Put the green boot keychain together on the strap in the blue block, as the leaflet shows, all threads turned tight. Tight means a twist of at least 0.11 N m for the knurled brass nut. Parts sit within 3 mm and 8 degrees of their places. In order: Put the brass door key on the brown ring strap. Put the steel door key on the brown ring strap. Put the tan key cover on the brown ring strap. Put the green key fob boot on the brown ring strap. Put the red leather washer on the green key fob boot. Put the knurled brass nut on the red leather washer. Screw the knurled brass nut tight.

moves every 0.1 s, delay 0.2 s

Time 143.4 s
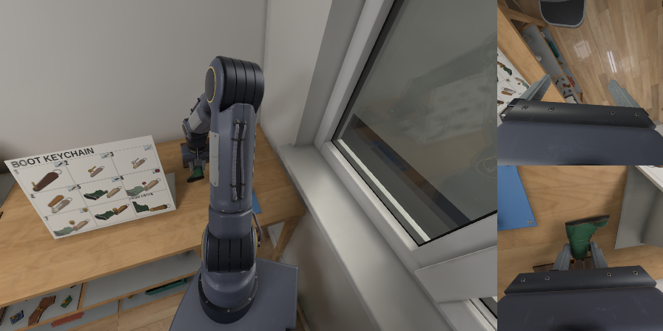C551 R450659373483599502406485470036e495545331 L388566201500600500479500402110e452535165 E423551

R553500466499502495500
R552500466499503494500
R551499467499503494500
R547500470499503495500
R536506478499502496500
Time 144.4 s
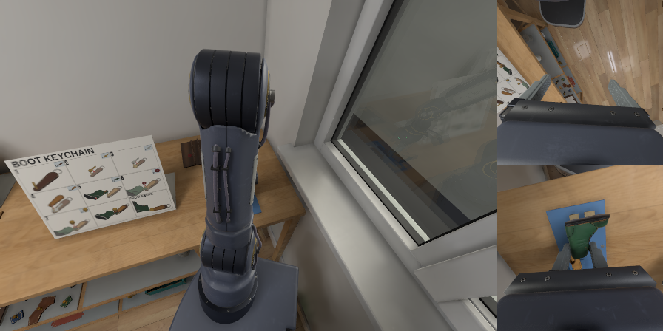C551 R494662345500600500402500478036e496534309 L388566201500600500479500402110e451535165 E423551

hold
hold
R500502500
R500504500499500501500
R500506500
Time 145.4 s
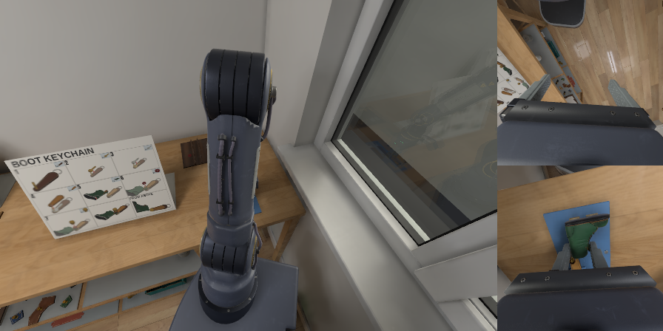C551 R495668345500600499402499479036e497537316 L388566201500600500479500402110e451535165 E423551

hold
R501500499500500500516
hold
hold
hold
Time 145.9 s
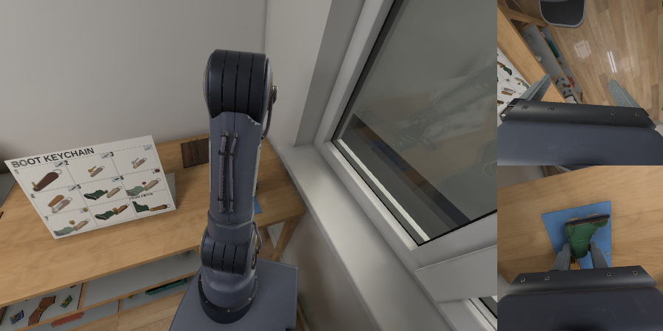C551 R495670345500600500402499478036e498538318 L388566201500600500479500402110e451535165 E423551

hold
hold
R500495500
R500489500
R495480504500495500500
R487470512500485500500
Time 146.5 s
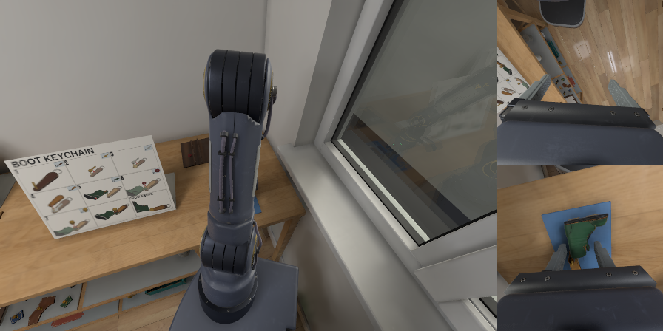C551 R495669345500600499402500478052e498537317 L388565201500600500479500402110e451535165 E423551

R476472522500477500500
R465485533500475500500
R459497540500475500500
R456500543500475500500e504517539
R456500541500475500500e503520540
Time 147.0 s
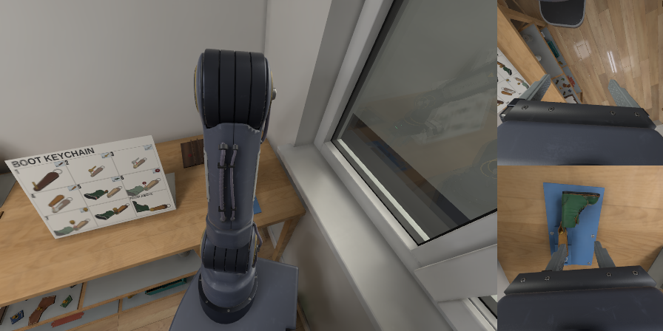C551 R484657355500600500413500451052e497535312 L388566201500600500479500402110e452535165 E423551

R456499541500475501500
R455499541501475501500
R455500542501475501500
R456500541501476500500
R457500541501476500500
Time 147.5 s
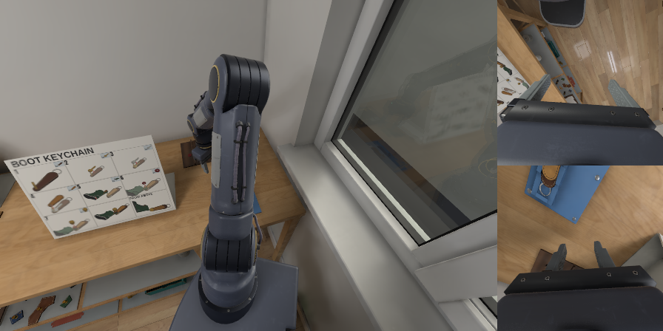C551 R460657377500600499446499416052e496546333 L388565201500600500479500402110e451535165 E423551

R457500540500475501500
R459500539500476501500e480538531
R465506533501477500500e479537527
R476515523501480500500
R485519513501485501500
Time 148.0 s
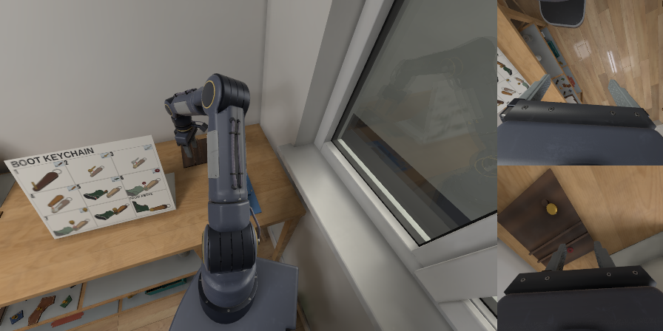C551 R435658400500600499490499401052e487565352 L388565201500600500479500402110e452535165 E423551

R494517505501492501500
R499511501501497500500
R501505500501499500500
hold
hold
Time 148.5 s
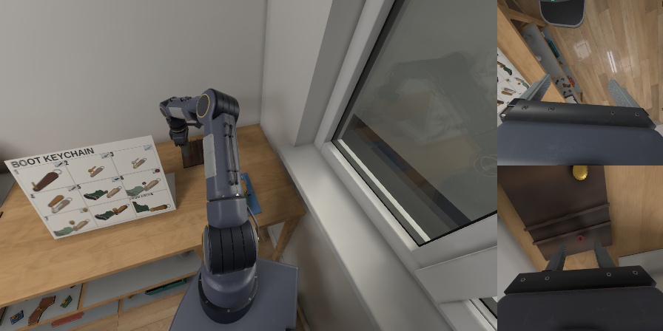C551 R428666407500600499513499401052e481576359 L388566201500600500479500402110e452535164 E423551

hold
hold
R501503498500500500494
R502508498
R502511498
R501510499501500501494
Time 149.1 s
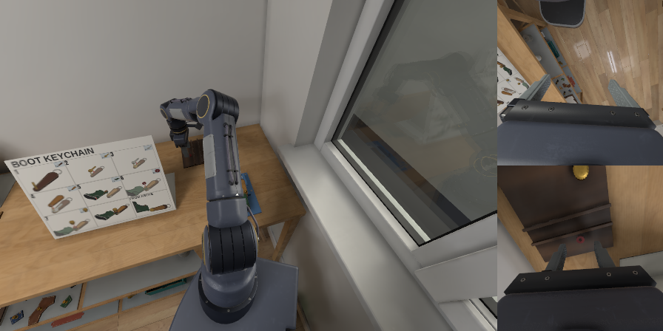C551 R428668407500600499514499401051e481577359 L388566201500600500479500402110e452535165 E423551

R501509499
R501508499500500500494
hold
R500500499500500500494
hold
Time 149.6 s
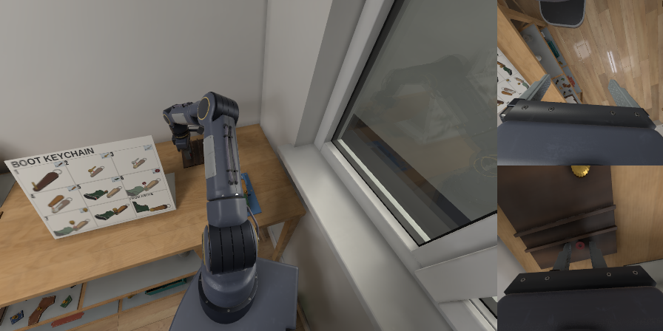C551 R428674407500600500514500401034e480579360 L388566201500600500479500402110e452535164 E423551

hold
R501499499500500500494
hold
R501499499500500500494
hold
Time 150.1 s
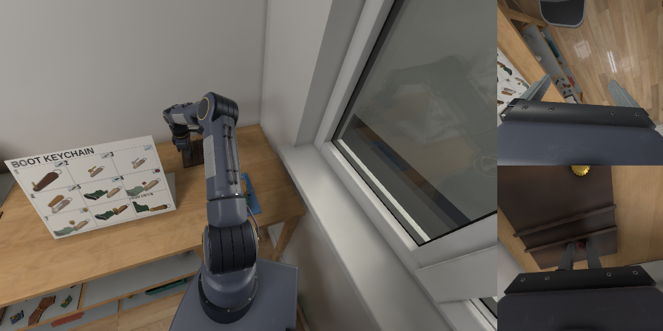C551 R428674407500600500514500401022e480579360 L388566201500600500479500402110e452535164 E423551

R501499499501500500494
hold
R500499499500500500494
hold
hold
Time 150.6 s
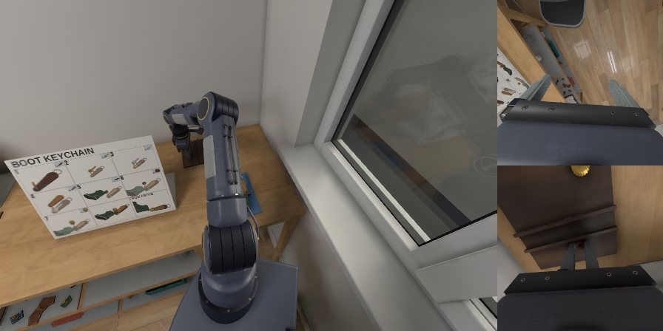C551 R428674407500600500513500401016e480579360 L388566201500600500479500402110e452535165 E423551

hold
R501491499
R502482498500501500500
R504467496500508500500
R510459491500517500500
R525466480500523500500
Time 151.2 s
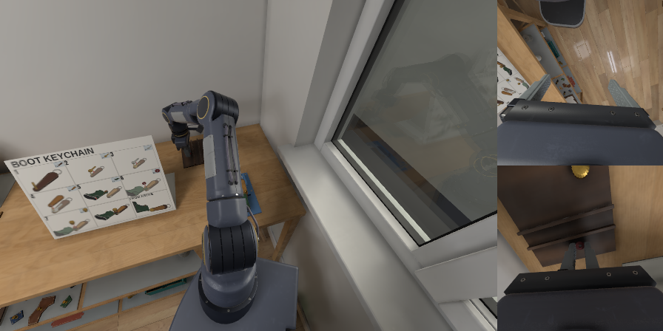C551 R428670407500600500513500401016e481577359 L388566201500600500479500402110e452535164 E423551

R540481468500526500500e528462474
R548491462500526500500
R548497461499524500500
R549499460499525500500
R550499460499525500500
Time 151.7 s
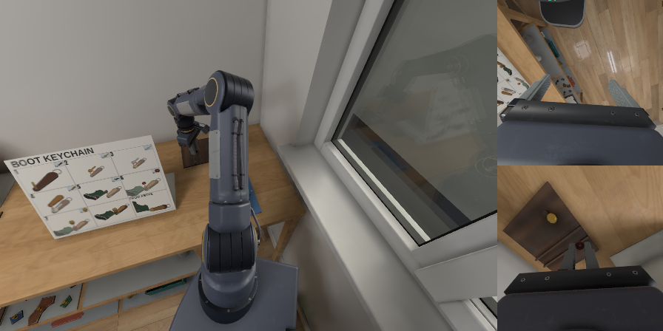C551 R443657395500600501472501404016e491558347 L388565201500600500479500402110e452535165 E423551

R550499460500524500500
R550499460500524500500
R549499460499523500500
R549499461499523500500
R548499462500523500500
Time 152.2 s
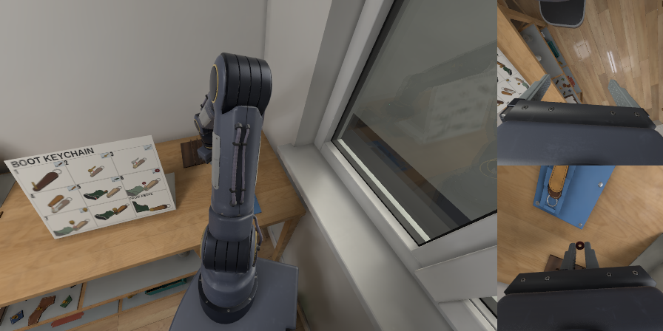C551 R470656374500600501431501427016e498542326 L388565201500600500479500402110e451535165 E423551

R545500464500523500500
R534505472500519500500
R523511482499515500500
R513514491499509499500
R506513496500504499500
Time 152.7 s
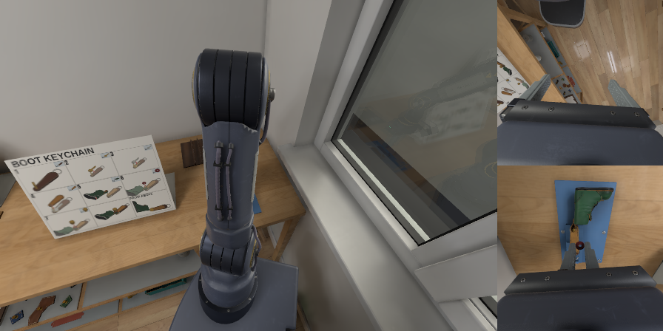C551 R494657355499600501408500462016e496534310 L388565201500600500479500402110e451535165 E423551

R502508498500501500500
hold
hold
hold
R500501501
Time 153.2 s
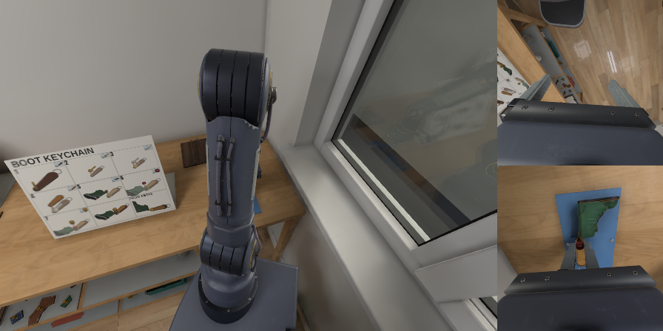C551 R498663352500600500405500470016e497536314 L388565201500600500479500402110e451535165 E423551

R500503501
R500504500
R500504499
R501506499
R501507500
hold
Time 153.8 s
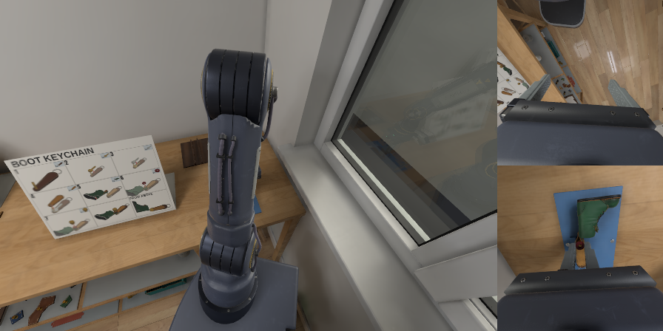C551 R497664353500600500405500470016e498537316 L388565201500600500479500402110e451535165 E423551

hold
hold
R500500499
R500500499500500500516
hold
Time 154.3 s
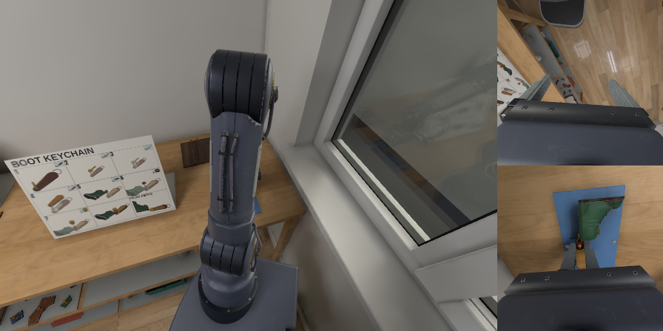C551 R497666353500600500405500470016e498538318 L388565201500600500479500402110e451535165 E423551

hold
hold
hold
hold
R501495500
R500488501
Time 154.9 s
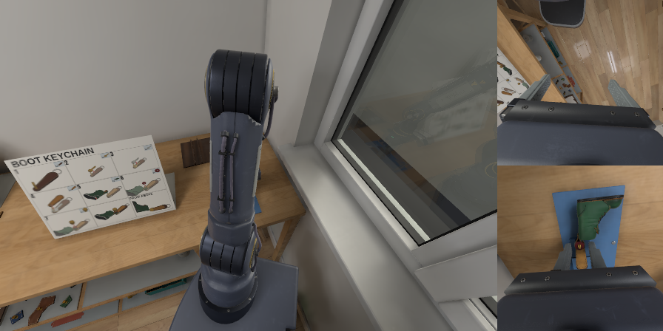C551 R497666353500600500405500470032e498538318 L388565201500600500479500402110e451535165 E423551

R496482506500493500500
R489478515500481500500
R480482527500471500500
R471491540500464500500
R465498548500462500500
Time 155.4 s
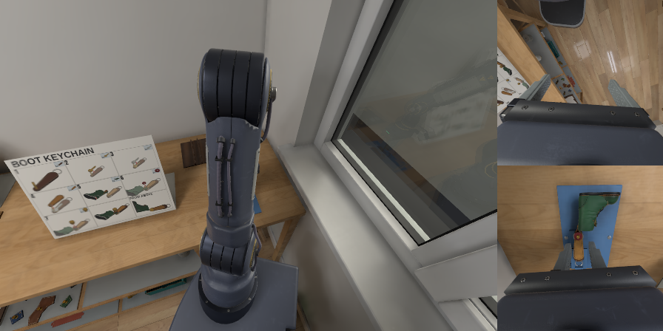C551 R495660356500600500409500458032e497535313 L388565201500600500479500402110e451535165 E423551

R464500550500463500500e508520538
R463500551500462501500e507524540
R464500550501462501500e503526540
R463499549501462500500e499528539
R464499549501462500500
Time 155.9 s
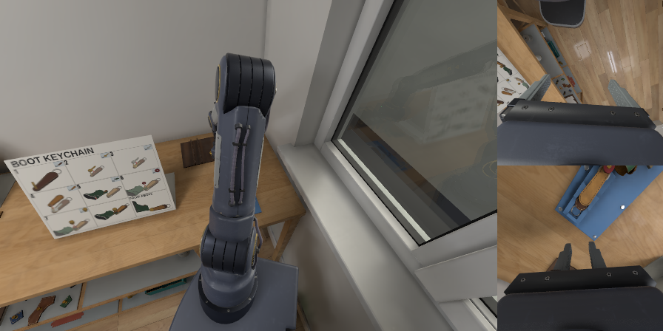C551 R476657381500600499459499409032e500544330 L388565201500600500479500402110e451535165 E423551

R467504544501463500500
R475511534501467500500
R485515521501475501500
R494515510501486501500
R499511502501495500500
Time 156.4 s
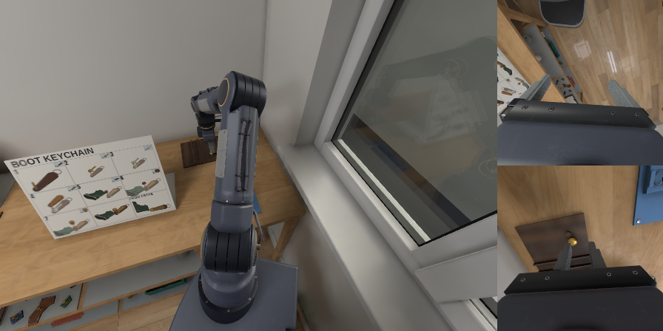C551 R458660405500600500527499404032e497562350 L388565201500600500479500402110e452535164 E423551

R500504499
hold
hold
hold
hold
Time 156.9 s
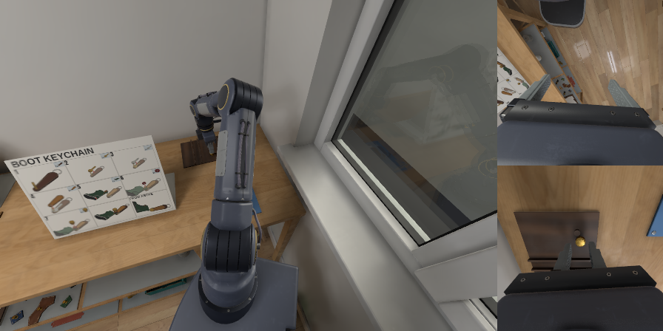C551 R456665408500600500539500408032e496566353 L388565201500600500479500402110e452535165 E423551

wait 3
R502503498
R502508498
R501510499
R500509499
R501508499
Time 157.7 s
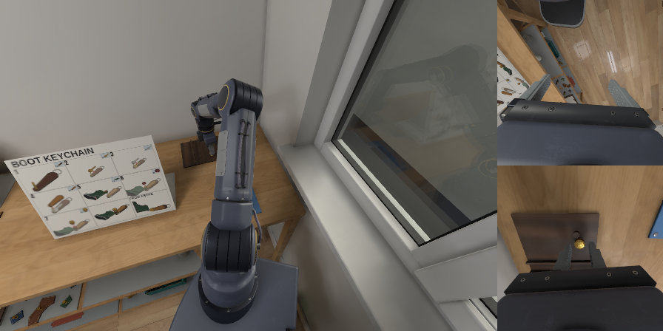C551 R456668408500600500539500408032e496567354 L388565201500600500479500402110e452535165 E423551

R501507498
hold
hold
hold
hold
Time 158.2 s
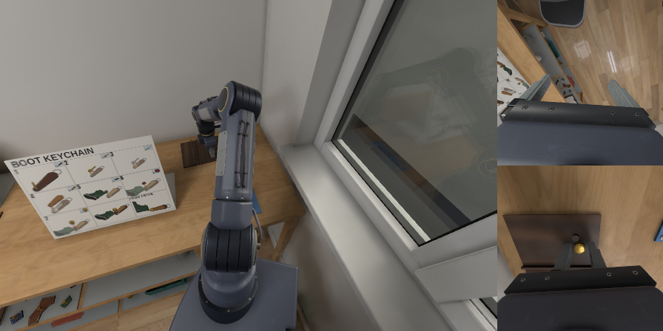C551 R456671408500600500539500408032e495569355 L388565201500600500479500402110e452535165 E423551

R501499500500500500494
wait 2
R500499498500500501494
R500499498500500501494
R501498499500500500494
R501498499500500500494
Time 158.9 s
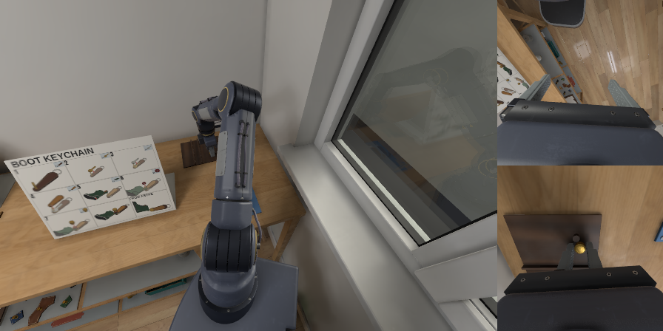C551 R456671408500600500539500408023e496569355 L388565201500600500479500402110e452535165 E423551

hold
R501499499500500500494
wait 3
R501492499
R501483498500499500500
R503469496500493500500
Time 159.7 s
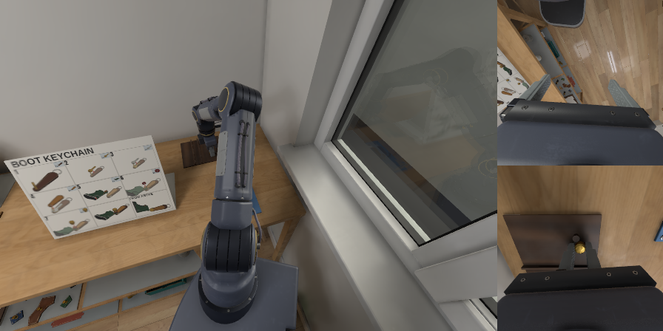C551 R456671408500600500539500408020e496569355 L388565201500600500479500402110e452535165 E423551

R506460491500487500500
R517465477500482500500
R528478462500479500500
R533490454500479500500e518469464
R536496450500480500500
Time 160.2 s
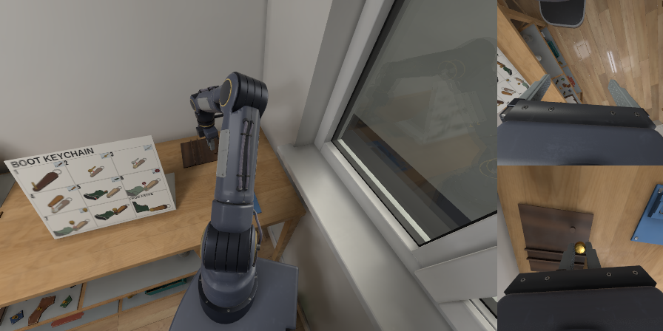C551 R460656403500600500555500416020e499559347 L388565201500600500479500402110e452535164 E423551

R536499450499481500500
R536499450499480500500
R535499451499480500500
R536499451499481500500
R535499453500482500500
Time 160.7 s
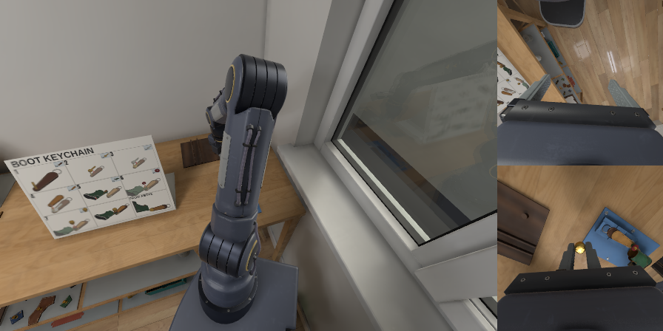C551 R479654378500600500582500443020e504542326 L388565201500600500479500402110e451535165 E423551

R532500457500482500500e479487468
R523505468500484500500
R515511478500487500500
R510514488499492499500
R504513496
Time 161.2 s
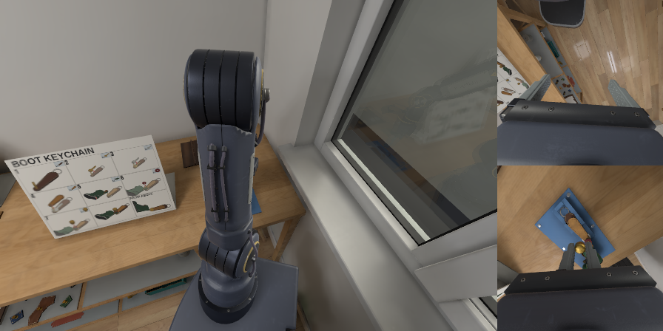C551 R495655355499600500596501473020e494534308 L388565201500600500479500402110e451535165 E423551

R502507498500499500500
R501501499
hold
hold
hold
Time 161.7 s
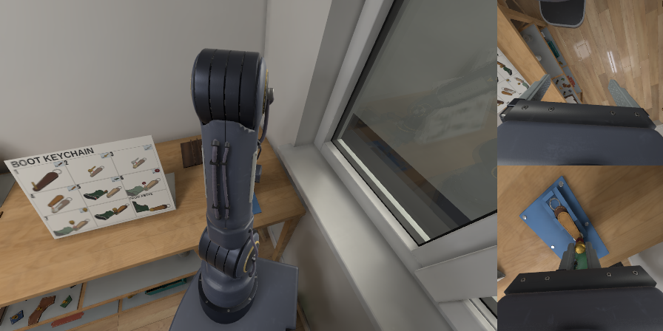C551 R498660352500600500598500480020e496535311 L388565201500600500479500402110e451535165 E423551

hold
R500500500
hold
R500500500
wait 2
R500502500
R500504500
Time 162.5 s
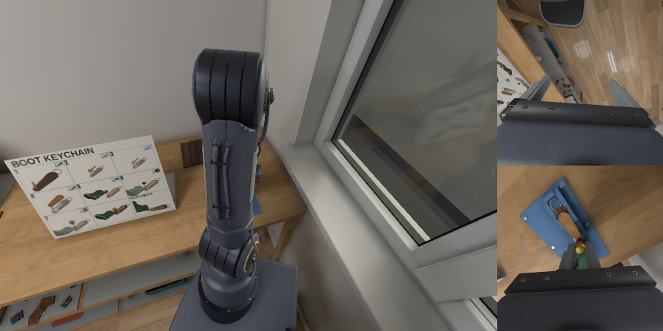C551 R498660352500600500598500480020e496535311 L388565201500600500479500402110e451535165 E423551

R500505500
R501504499
R501503499
hold
hold
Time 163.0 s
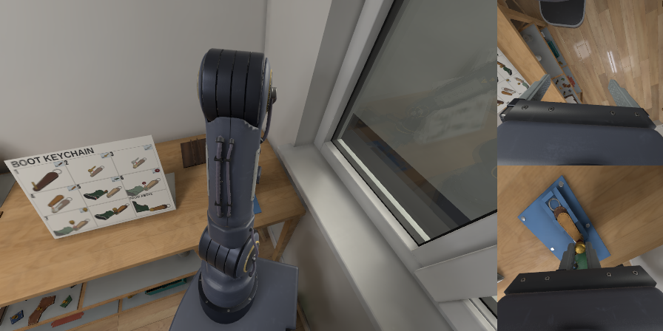C551 R498662352500600500598500480020e497536313 L388565201500600500479500402110e451535165 E423551

R500500500500513500500
R501500500500527500500
R501500500500540500500
R501500499500550500500
R501500499500554500500
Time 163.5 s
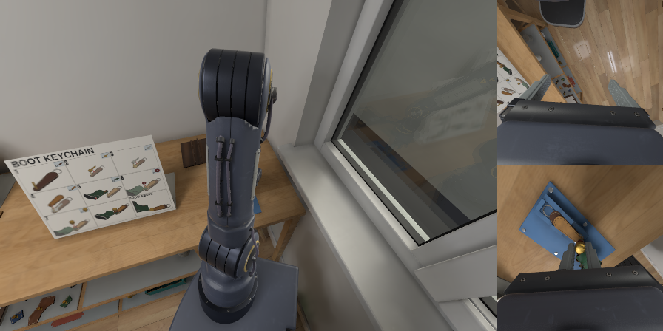C551 R498662352500600500589500454020e497536314 L388565201500600500479500402110e451535165 E423551

R501500499500555500500
R501500499500556500500
R501500499500556500500
R501500499500557500500
R501500499500555500500
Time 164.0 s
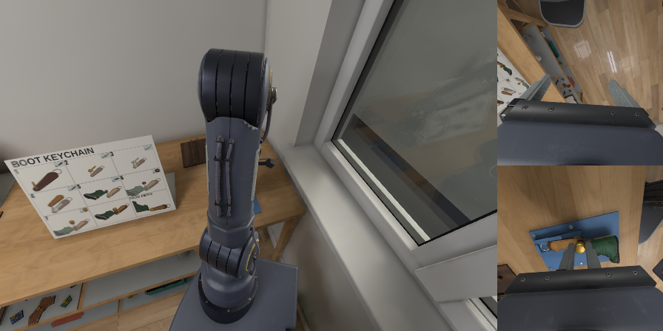C551 R498662352500600500506500400020e497536313 L388565201500600500479500402110e451535165 E423551

R501500499500556500500
R501500499499555500500
R500500500499555501500
R500500500500555500500
R500500500500555500500
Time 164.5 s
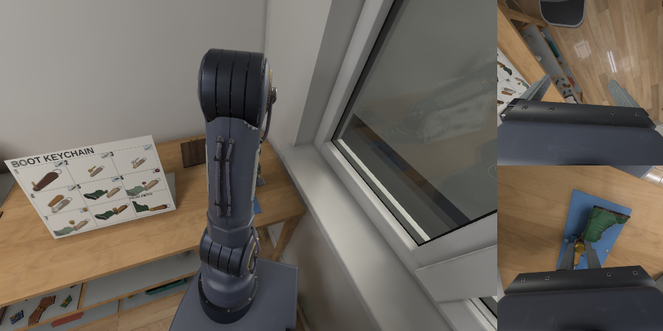C551 R498663352500600500416500446020e497536313 L388565201500600500479500402110e451535165 E423551

R500500500500556500500
R501500500500555500500
R501501499501556500500
R500501499501557500500
R500500500500555500500
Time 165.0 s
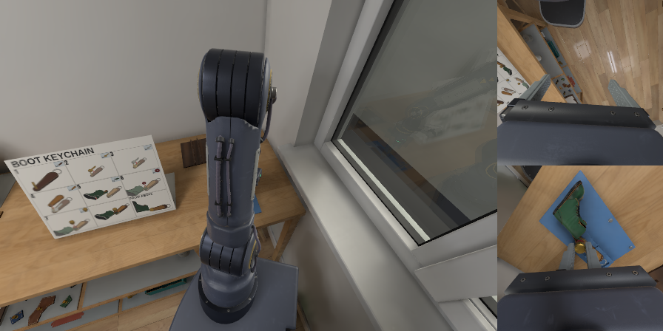C551 R498663352500600500411500546020e497536314 L388565201500600500479500402110e451535165 E423551

R500501500500555501500
R500501500500555501500
R500500499500555500500
R500501499500556500500
R501501500500556500500
